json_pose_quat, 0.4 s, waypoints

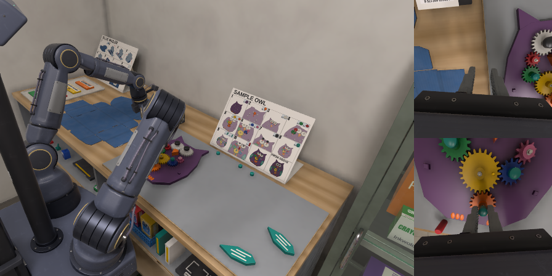R 432 58 69, 0 0 -100, 35 -94 0, 17. L 562 266 112, 21 -4 -98, -17 -99 0, 29. Base. Camera -141 -694 799, 65 53 -55, 67 -74 7
{"right": {"position": [0.432, 0.058, 0.069], "rotation": [0.001, 0.984, 0.176, -0.003], "gripper": 0.017}, "left": {"position": [0.562, 0.266, 0.112], "rotation": [0.011, 0.991, -0.085, 0.105], "gripper": 0.029}, "base": [0.000, 0.000, 0.000]}

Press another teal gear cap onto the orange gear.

{"right": {"position": [0.432, 0.059, 0.058], "rotation": [0.002, 0.984, 0.176, 0.003], "gripper": 0.000}}
